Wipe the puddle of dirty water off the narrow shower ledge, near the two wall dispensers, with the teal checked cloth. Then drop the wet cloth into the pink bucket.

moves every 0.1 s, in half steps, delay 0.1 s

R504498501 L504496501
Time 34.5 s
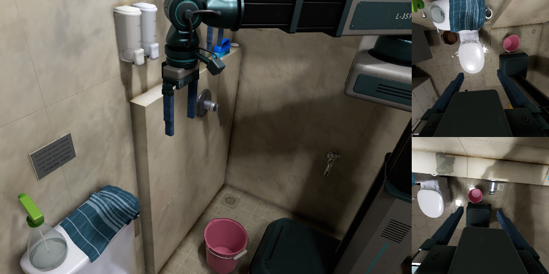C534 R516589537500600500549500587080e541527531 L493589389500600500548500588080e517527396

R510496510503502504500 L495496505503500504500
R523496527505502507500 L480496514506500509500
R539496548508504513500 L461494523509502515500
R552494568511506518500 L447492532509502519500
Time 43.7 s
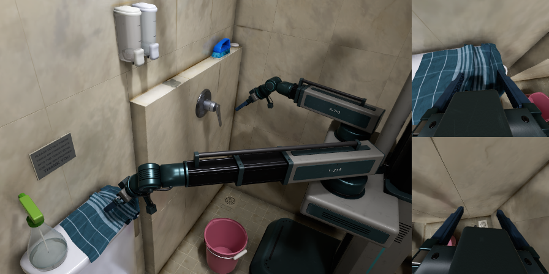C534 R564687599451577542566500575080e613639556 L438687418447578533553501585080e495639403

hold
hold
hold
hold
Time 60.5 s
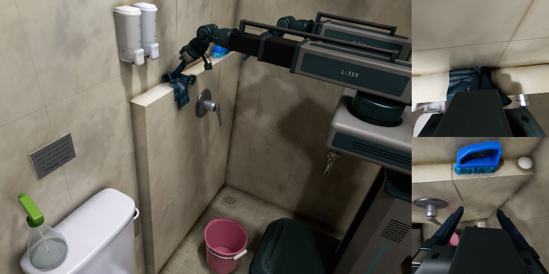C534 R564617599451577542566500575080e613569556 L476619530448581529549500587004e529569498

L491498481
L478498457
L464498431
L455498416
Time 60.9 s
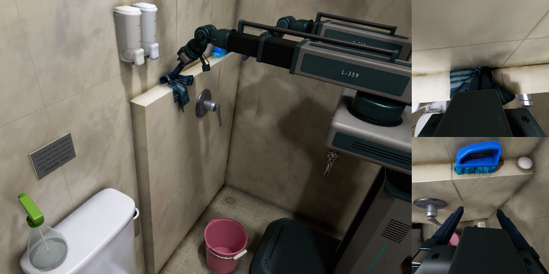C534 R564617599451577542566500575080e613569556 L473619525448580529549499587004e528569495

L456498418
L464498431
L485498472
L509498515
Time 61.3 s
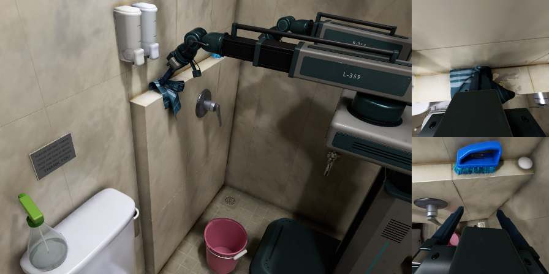C534 R564617599451577542566500575080e613569556 L466619511449580530549499587004e521569483

L529498552
L540498570
L544498578
L544498578
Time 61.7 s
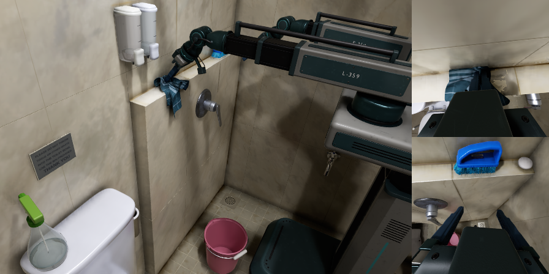C534 R564617599451577542566500575080e613569556 L471619521448580529549500587004e525569489

L544498578
L546498577
L540498570
L535498559
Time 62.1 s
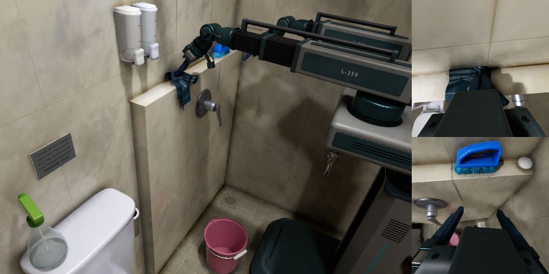C534 R564617599451577542566500575080e613569556 L480619537448580529549500587004e532569502

L521498537
hold
L503498504
hold
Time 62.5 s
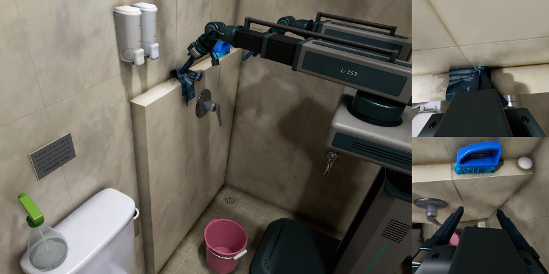C534 R564617599451577542566500575080e613569556 L483619543448580529549500587004e535569509

hold
hold
hold
hold
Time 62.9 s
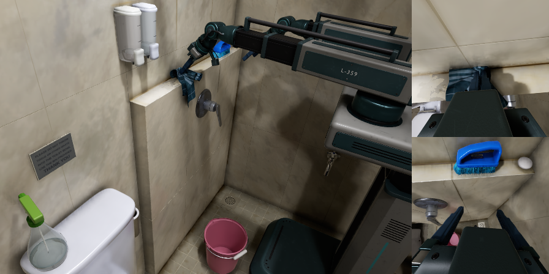C534 R564617599451577542566500575080e613569556 L483619543448580529549500587004e535569509

hold
hold
hold
hold
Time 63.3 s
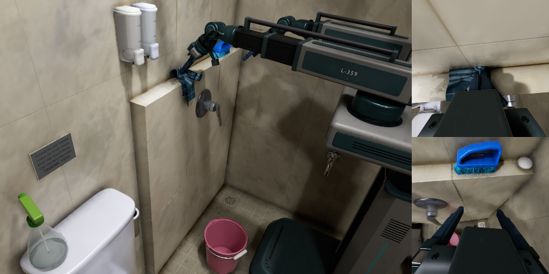C534 R564617599451577542566500575080e613569556 L483619543448580529549500587004e535569509

L511490496503500506500
L522480488508500511500
L539472477509500515500
L553472465509500515500
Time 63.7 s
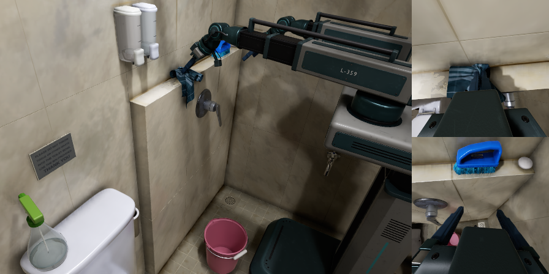C534 R564617599451577542566500575080e613569556 L486617541444577531549500587004e539569507

L567476454508500511500
L578484448505500507500
L586490443
L587494442500500502500
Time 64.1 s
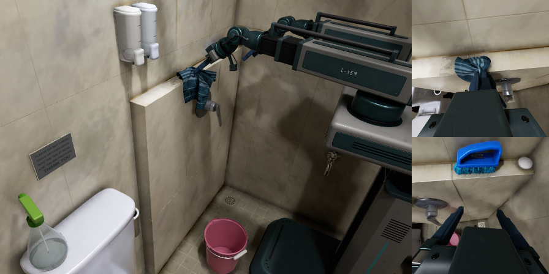C534 R564617599451577542566500575080e613569556 L500614532439571535549499587004e555569496

L586496445500494500500
L579500450500486498500
L559502465501474496500
L541506481501466494500
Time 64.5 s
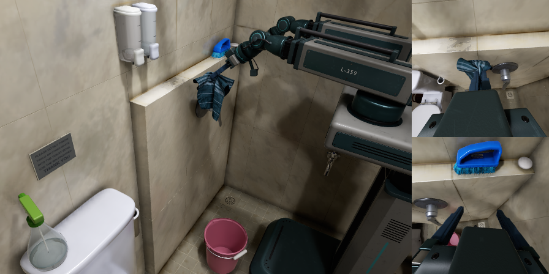C534 R564617599451577542566500575080e613569556 L515613522437571532545499589004e573569485

L532506488501462494500
L534506484501462494500
L537508477501460494500
L538508473501460492500
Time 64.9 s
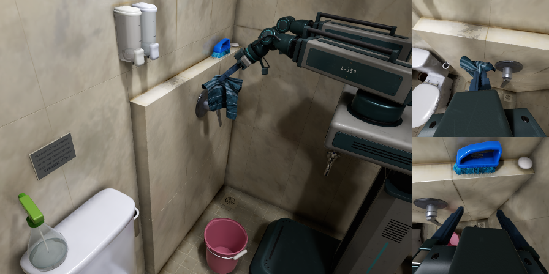C534 R564617599451577542566500575080e613569556 L524615518434574514518497598004e581569489

L540508471501462492500
L539508469501462492500
L539508465499462494500
L538508463499462492500
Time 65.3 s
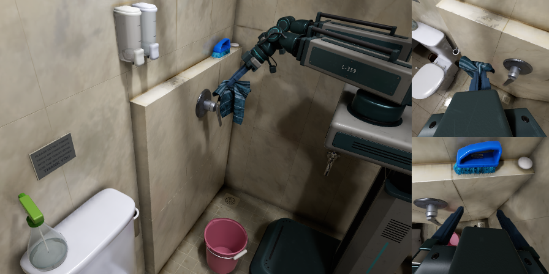C534 R564617599451577542566500575080e613569556 L532617512436577497490496599004e586569493

L540508461501462492500
L538508461501462492500
L538508459501462492500
L538508459501462492500
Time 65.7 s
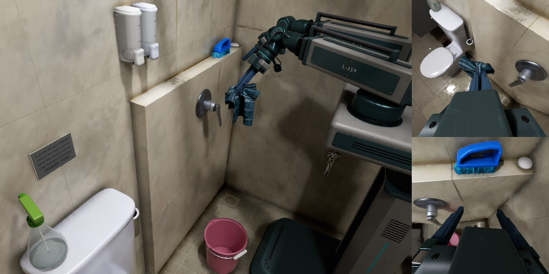C534 R564617599451577542566500575080e613569556 L540619504443580481464497593004e589569495

L534506460501464492500
L530506464499466492500
L522504474499472494500
L515502483499480496500
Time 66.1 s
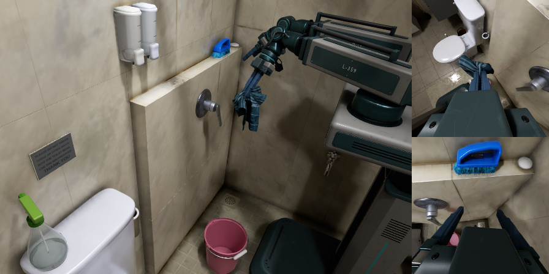C534 R564617599451577542566500575080e613569556 L546620497453583469444499583004e589569496

L508500490500490498500
hold
hold
hold
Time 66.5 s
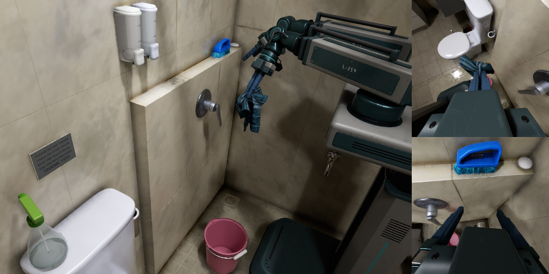C534 R564617599451577542566500575080e613569556 L548621495458583465436500577004e588569496

hold
hold
hold
hold
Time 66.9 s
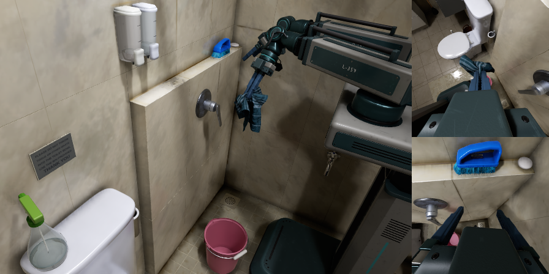C534 R564617599451577542566500575080e613569556 L548621495457583465436500577004e588569496

hold
L500498500500498500500
hold
L502498498
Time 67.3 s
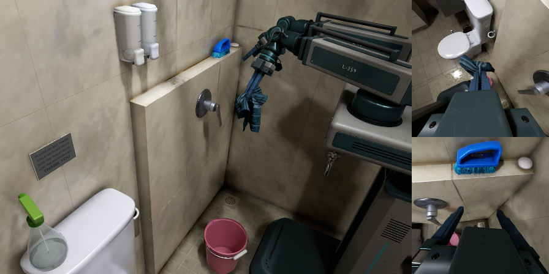C534 R564617599451577542566500575080e613569556 L548621495458583465436500577004e588569497

hold
L502498498
hold
hold
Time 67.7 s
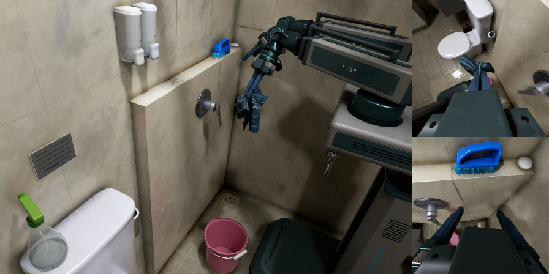C534 R564617599451577542566500575080e613569556 L548621495458583465436500577004e588569497

hold
hold
hold
hold
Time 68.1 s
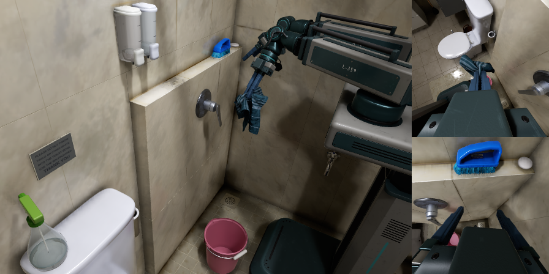C534 R564617599451577542566500575080e613569556 L548621495458583465436500577004e588569497

hold
hold
hold
hold
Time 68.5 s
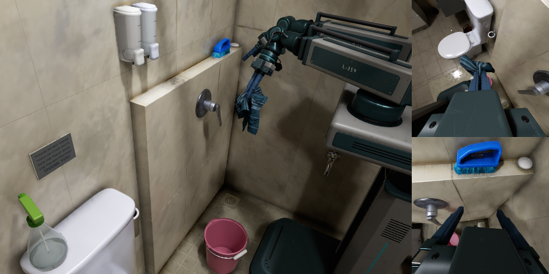C534 R564617599451577542566500575080e613569556 L548621495458583465436500577004e588569497

hold
hold
hold
hold
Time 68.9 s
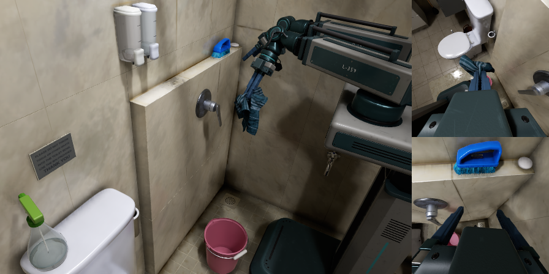C534 R564617599451577542566500575080e613569556 L548621495458583465436500577004e588569497

hold
hold
hold
hold
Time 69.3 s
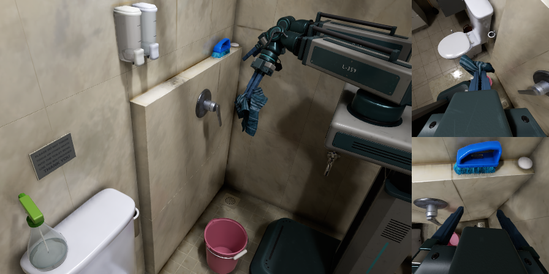C534 R564617599451577542566500575080e613569556 L548621495458583465436500577004e588569497

hold
hold
hold
hold
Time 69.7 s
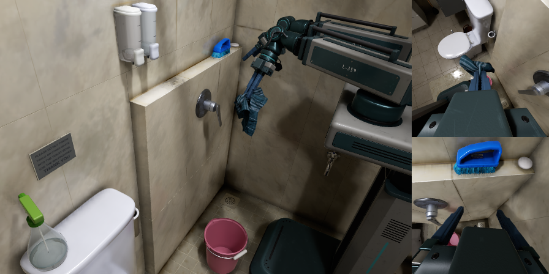C534 R564617599451577542566500575080e613569556 L548621495458583465436500577004e588569497

hold
hold
L494496503500506502500
L487494508501514504500
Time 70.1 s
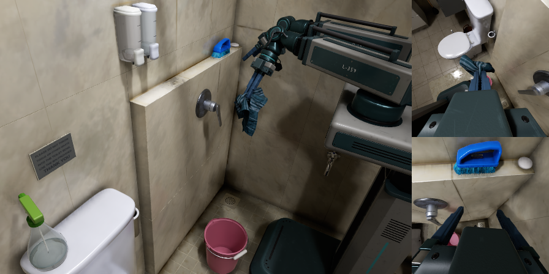C534 R564617599451577542566500575080e613569556 L548621495458583465436500577004e588569497

L476490516499522508500
L468486526500528510500
L461484531500532512500
L455484534500536512500
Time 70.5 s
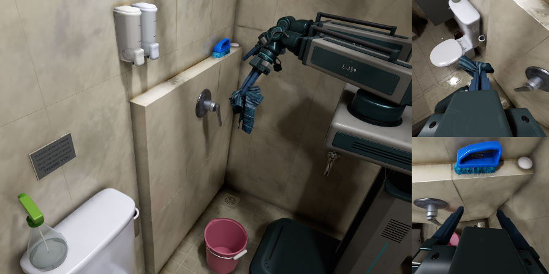C534 R564617599451577542566500575080e613569556 L542619500447581473450497587004e589569496

L453482534500536512500
L453482534500536512500
L453480532500538512500
L451480531500538512500
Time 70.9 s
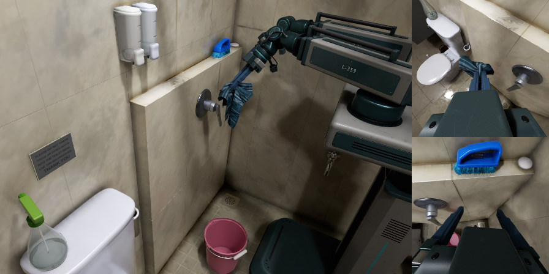C534 R564617599451577542566500575080e613569556 L532616507436576487475495597004e587569495

L450480529500538512500
L449480525500536512500
L451482521500536510500
L452482516498538511500
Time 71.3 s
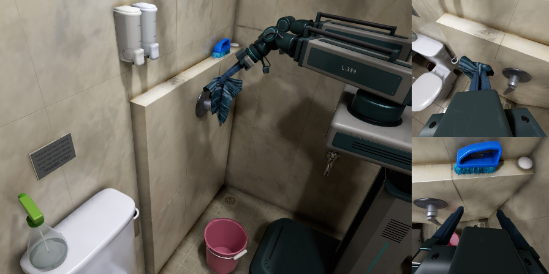C534 R564617599451577542566500575080e613569556 L523613513430571503498494600004e582569492

L453482512498538511500
L455482508500538510500
L458484501499538508500
L457486499499536508500
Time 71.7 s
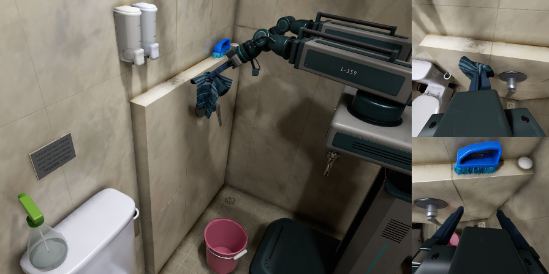C534 R564617599451577542566500575080e613569556 L513610516428566521525496597004e575569485

L441486512499530508500
L422490528499524506500
L411496538498516502500
L413498537
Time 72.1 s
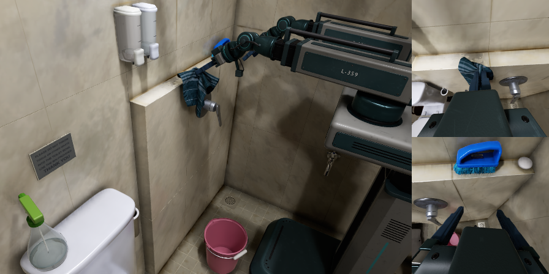C534 R564617599451577542566500575080e613569556 L498608520432563537547499588004e563569481

L421502534498502498500
L434510528495500495500
L454524518491500485500
L477536510488500480500
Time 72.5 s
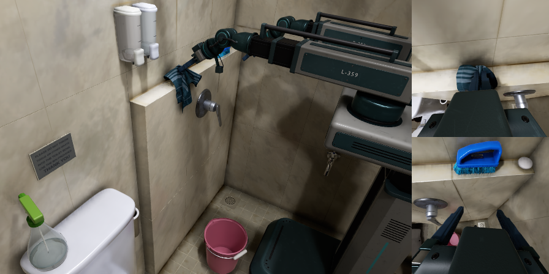C534 R564617599451577542566500575080e613569556 L482610527434566536548500588004e545569489

L493534505488502480500
L500526502491502483500
L504514497
L504504497497500496500
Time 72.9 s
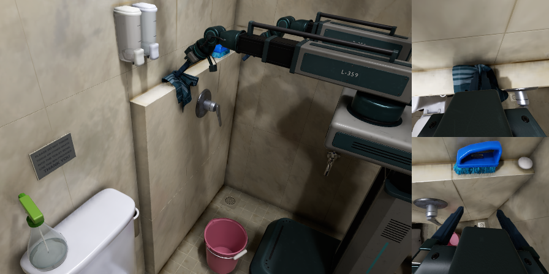C534 R564617599451577542566500575080e613569556 L480617528444577531549500587004e536569494

hold
hold
hold
hold
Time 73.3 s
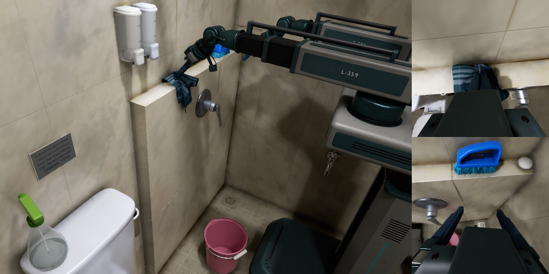C534 R564617599451577542566500575080e613569556 L480617528445577531548500587004e535569495

hold
hold
hold
hold
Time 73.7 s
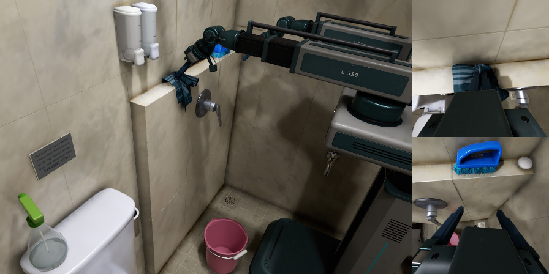C534 R564617599451577542566500575080e613569556 L480617528445577531548500587004e535569495

hold
hold
L502500500500502498500
L502504500497502494500
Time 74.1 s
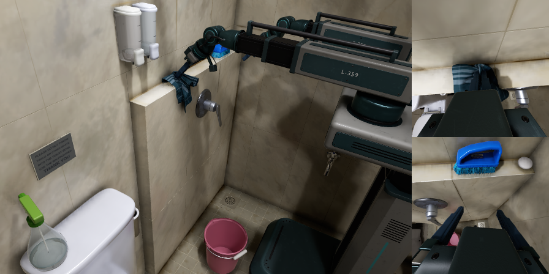C534 R564617599451577542566500575080e613569556 L480617528445577531549500587004e535569495

L502508498497500492500
L502508498497500492500
L502506498497500492500
L502498498500500500500
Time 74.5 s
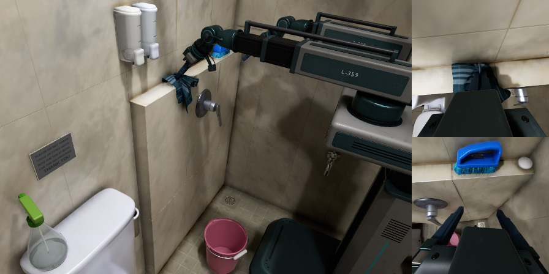C534 R564617599451577542566500575080e613569556 L480619528448580530549499587004e533569496

hold
hold
hold
hold
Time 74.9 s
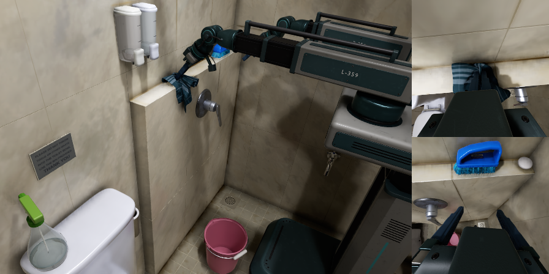C534 R564617599451577542566500575080e613569556 L480619528448580530549499587004e533569495

hold
L499498496
L493498485
L485498470
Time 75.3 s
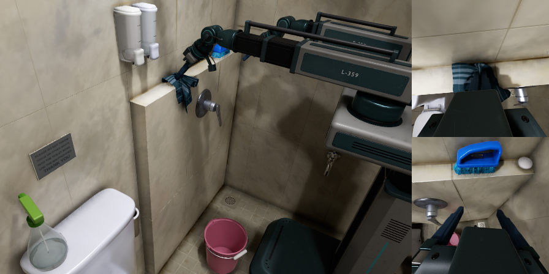C534 R564617599451577542566500575080e613569556 L480619527448580530549499587004e533569495

L476498455
L473498448
L475498451
L481498463
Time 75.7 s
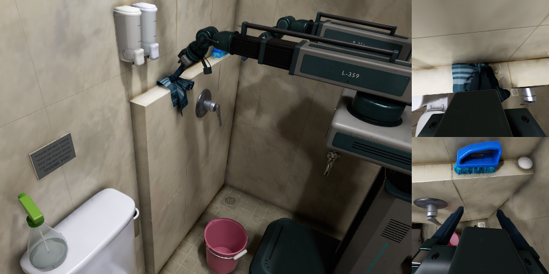C534 R564617599451577542566500575080e613569556 L475619519448580530549499587004e530569489

L496498489
L511498518
L525498540
L531498549
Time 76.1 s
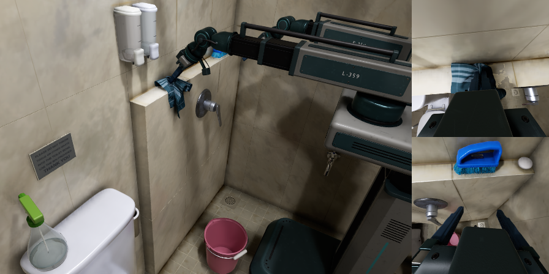C534 R564617599451577542566500575080e613569556 L475619519448580529549499587004e529569487

L532498553
L532498553
L532498555
L532498553
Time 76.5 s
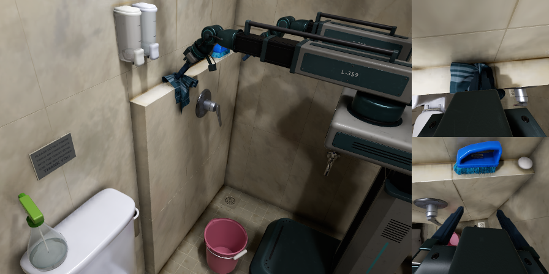C534 R564617599451577542566500575080e613569556 L481619529448580529548500587004e533569496

L529498548
L523498539
L514498522
hold
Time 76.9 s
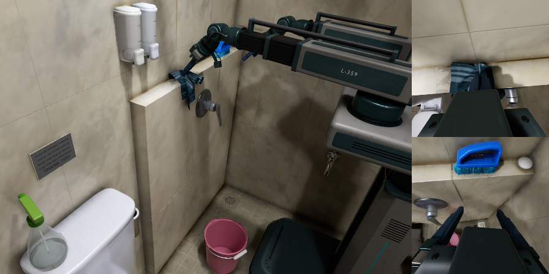C534 R564617599451577542566500575080e613569556 L486619538448580529549500587004e538569504

hold
hold
hold
hold
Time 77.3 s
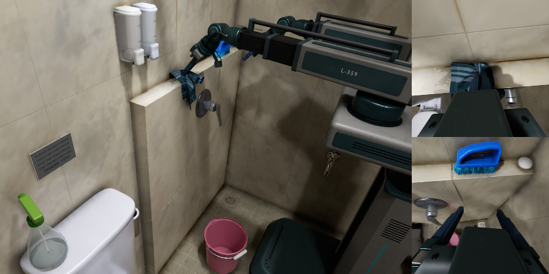C534 R564617599451577542566500575080e613569556 L486619539448580529549499587004e538569505

hold
hold
hold
hold
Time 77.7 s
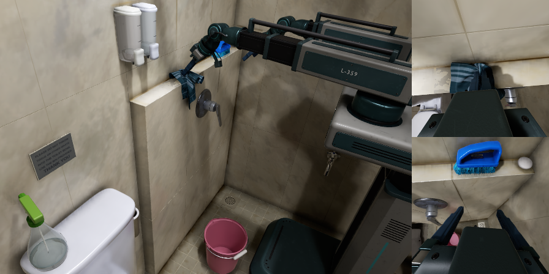C534 R564617599451577542566500575080e613569556 L486619539448580529549499587004e538569505

hold
hold
L511490494503502506500
L522480488506502511500
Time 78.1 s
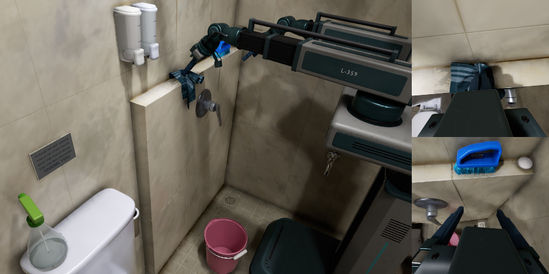C534 R564617599451577542566500575080e613569556 L486619539448580530549499587004e538569505

L539474477509500515500
L553472467509500515500
L568478458506500511500
L577484452503500508500
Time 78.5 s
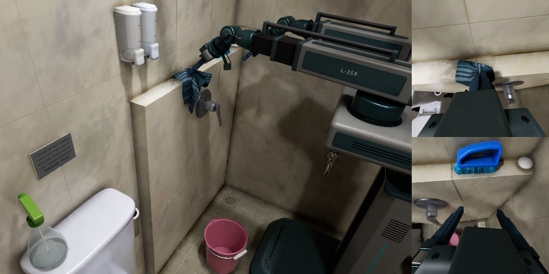C534 R564617599451577542566500575080e613569556 L493615535441574533549499587004e549569498

L584490447
L584492445500500502500
L576496457502492500500
L564500471502482498500
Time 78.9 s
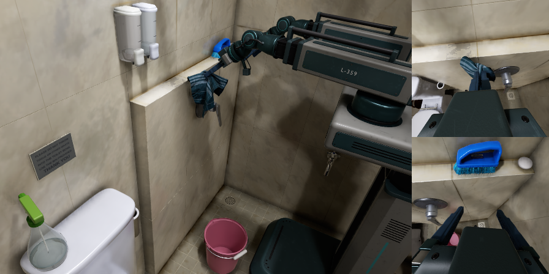C534 R564617599451577542566500575080e613569556 L511613523438571534548500588004e567569486

L550504483499472494500
L539506489499466494500
L534506488501464494500
L536506484501462494500
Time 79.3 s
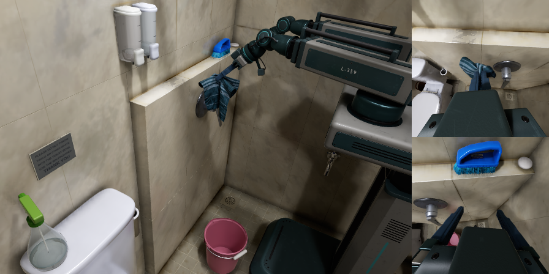C534 R564617599451577542566500575080e613569556 L521614520434572521529498596004e578569487

L539506479501462494500
L538508475501462494500
L540508471501462494500
L539508467501462492500
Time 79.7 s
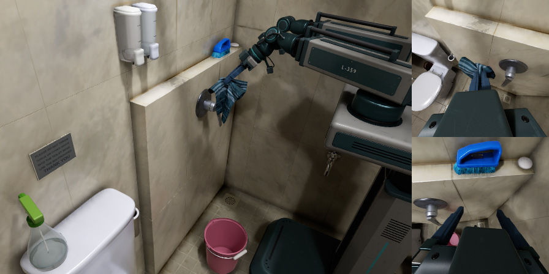C534 R564617599451577542566500575080e613569556 L529616515434575504502496600004e584569492

L539508465501464492500
L536508463501464492500
L538508461501462492500
L538508459501462492500
